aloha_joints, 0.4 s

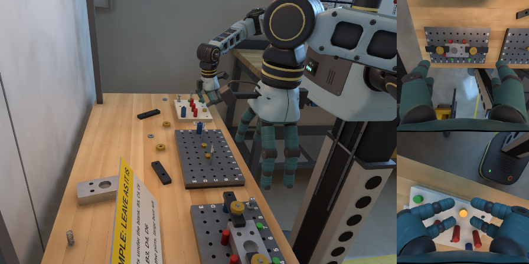R joints 62 86 -84 123 -101 80 109, 325 -359 40, -13 -4 -99, -32 95 0, 22, tips 19 -19 109, 19 19 109, -19 19 109, -19 -20 109. L joints 134 71 -120 118 -73 94 -47, 401 300 251, 0 0 -100, 0 -100 0, 112, tips 19 66 131, 19 -66 131, -19 -66 131, -19 66 131. Torso joints 739. Base. Camera 605 666 516, -20 -84 -50, -98 18 9
[2.330, 1.244, -2.103, 2.053, -1.280, 1.640, -0.814, 1.00, 0.019, 0.066, 0.131, 0.019, -0.066, 0.131, -0.019, -0.066, 0.131, -0.019, 0.066, 0.131, 1.078, 1.509, -1.473, 2.148, -1.770, 1.391, 1.908, 0.20, 0.019, -0.019, 0.109, 0.019, 0.019, 0.109, -0.019, 0.019, 0.109, -0.019, -0.020, 0.109, 0.739, 0.000, 0.000, 0.000]

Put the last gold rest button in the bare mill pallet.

[2.330, 1.244, -2.103, 2.053, -1.280, 1.640, -0.814, 1.00, 0.019, 0.066, 0.131, 0.019, -0.066, 0.131, -0.019, -0.066, 0.131, -0.019, 0.066, 0.131, 1.044, 1.478, -1.495, 2.117, -1.806, 1.347, 1.917, 0.20, 0.019, -0.019, 0.109, 0.019, 0.019, 0.109, -0.019, 0.019, 0.109, -0.019, -0.020, 0.109, 0.739, 0.000, 0.000, 0.000]
